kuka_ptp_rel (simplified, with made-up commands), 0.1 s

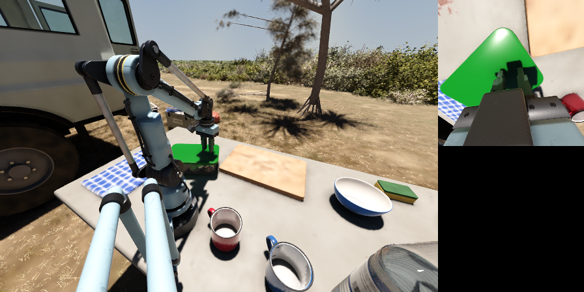R joints -50 -4 122 0 90 11, 189 223 113, 0 0 -100, 62 -78 0, 28. Camera 31 -356 489, 30 80 -52, 94 -35 0

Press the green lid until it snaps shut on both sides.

PTP_REL {A1 -3.00, A2 -0.62, A3 0.26, A4 0.00, A5 0.03, A6 -0.41}
GRIP(68.0)
